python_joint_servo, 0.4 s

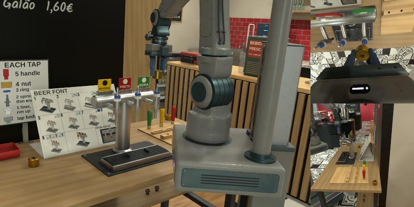R joints 53 2 -7 121 1 58 -11, 244 -313 377, 1 1 -100, -76 -65 -1, 40. Torso joints 567. Base. Camera 227 1037 581, 1 -97 -24, -100 -3 6
arm.servo_j([0.926, 0.030, -0.122, 2.106, 0.019, 1.014, -0.194])
arm.gripper.move(0.040)
torso.move(0.567)
base.move(0.000, 0.000, 0.000)

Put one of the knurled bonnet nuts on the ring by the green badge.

arm.servo_j([0.934, 0.117, -0.136, 2.130, 0.032, 0.895, -0.218])
arm.gripper.move(0.030)
